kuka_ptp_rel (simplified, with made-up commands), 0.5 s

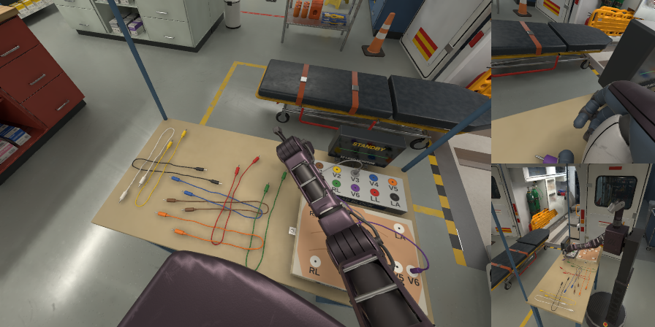R joints 40 -4 -57 70 -8 -78 101, 565 95 915, 22 30 -93, 80 -60 -1, 15, tips 14 20 91, 14 59 91, 6 36 62, -9 34 55, -18 33 50. Torso joints 788. Base. Head 31 57. Camera 111 35 1495, 47 28 -84, 51 -86 0

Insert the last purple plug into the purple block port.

PTP_REL {A1 4.28, A2 -1.97, A3 -10.23, A4 -13.39, A5 5.34, A6 8.52, A7 8.45}
GRIP(15.5)
